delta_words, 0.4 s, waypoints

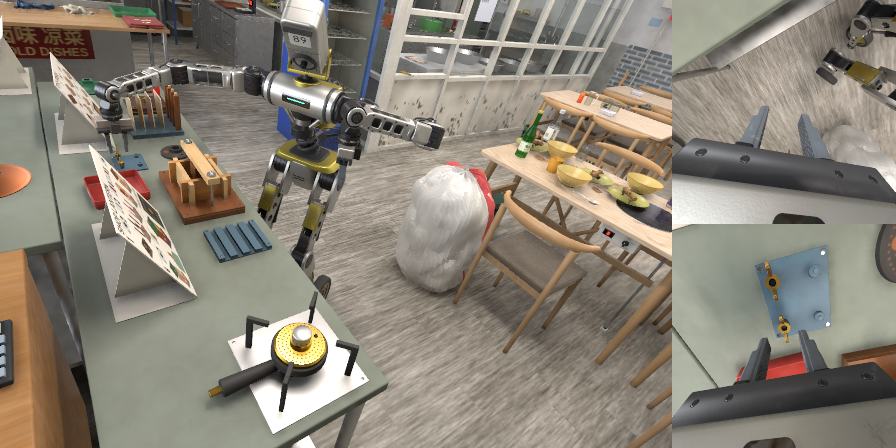R -695 718 1303, 0 100 0, 84 0 55, 40. L 109 572 1058, 0 100 0, 9 0 100, 42. Base. Camera 1603, 9 58 81, 99 -16 0

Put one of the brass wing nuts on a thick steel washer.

R right 1 down 52 tipaway 0 L right 0 B500500500
